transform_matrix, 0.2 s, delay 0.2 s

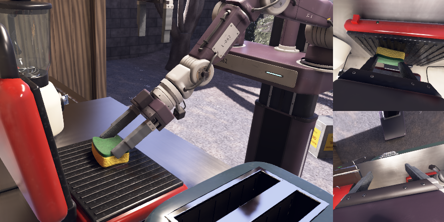R 433 -183 286, 0 0 -100, 0 100 0, 110. L 708 39 89, 77 -17 -61, 22 98 0, 69. Camera 1029 579 428, -61 -69 -38, -76 64 7
right matrix: -1.000 0.000 -0.002 0.433 0.000 1.000 0.001 -0.183 0.002 0.001 -1.000 0.286; gripper: 0.110
left matrix: -0.595 0.216 0.774 0.708 0.133 0.976 -0.170 0.039 -0.793 0.001 -0.610 0.089; gripper: 0.069

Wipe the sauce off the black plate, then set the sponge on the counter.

right matrix: -1.000 -0.001 -0.001 0.433 -0.001 1.000 0.000 -0.181 0.001 0.000 -1.000 0.286
left matrix: -0.612 0.146 0.777 0.723 0.091 0.989 -0.114 0.090 -0.786 0.001 -0.619 0.085; gripper: 0.067
